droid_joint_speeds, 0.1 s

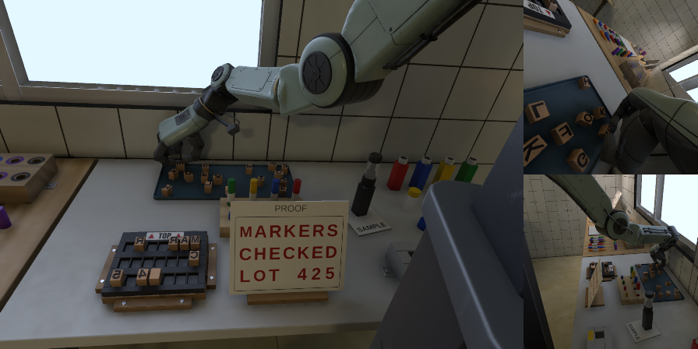R joints -47 32 46 39 -59 -97, 436 545 21, 23 16 -96, -56 83 0, 6, tips 22 37 129, 24 73 131, 8 53 83, -13 48 74. Torso joints 730. Base. Camera -239 199 470, 83 14 -54, 22 -97 8

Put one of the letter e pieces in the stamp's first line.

[0.00, -0.02, 0.07, -0.02, -0.04, 0.04, 1.00, -0.012, 0.010, -0.008, -0.003, -0.012, -0.001, 0.000, 0.000, -0.014, 0.000, 0.000, 0.000, 0.000, 0.000, 0.000, 0.00]
